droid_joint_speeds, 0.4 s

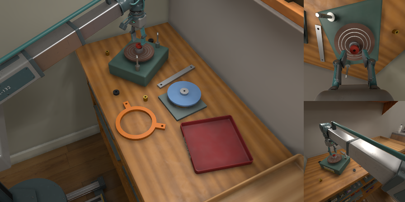R joints -15 101 174 174 0 -101 167, 816 207 167, 0 0 -100, -47 88 0, 44. Torso joints 614. Base. Camera 419 -774 916, 28 60 -75, 90 -44 -1

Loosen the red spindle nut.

[0.00, -0.07, -0.005, -0.006, 0.00, 0.07, 0.00, 0.55, 0.000, 0.000, 0.000, 0.000]
